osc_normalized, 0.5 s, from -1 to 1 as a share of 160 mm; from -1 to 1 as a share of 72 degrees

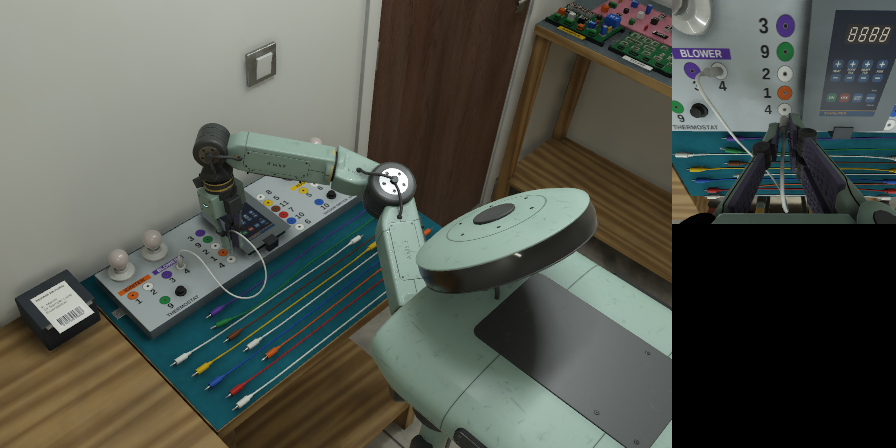R 747 20 955, -14 0 -99, 0 -100 0, 11. Base. Camera -166 676 2112, 48 -52 -70, -70 -71 5

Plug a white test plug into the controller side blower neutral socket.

[0.001, -0.007, -0.041, -0.001, -0.003, 0.000, 0.97, 0.000, 0.000, 0.000]
